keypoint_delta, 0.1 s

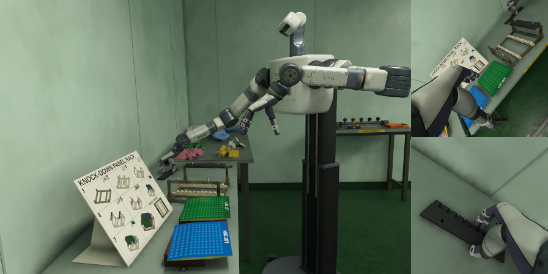R -260 501 1783, -2 100 1, -96 -2 27, 41, tips 15 10 124, 24 65 126, 7 67 125, -10 40 66, -22 40 59. L 188 161 1051, 0 100 0, 90 1 -43, 96, tips 15 12 123, 21 -106 124, 4 -106 125, -13 -107 122, -28 -104 102. Base. Camera 1336, -1 16 99, 100 5 0

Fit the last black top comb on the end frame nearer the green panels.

R501502500495500501503500499t500500500i500500499m500496500r500500500l500500500 L499500500
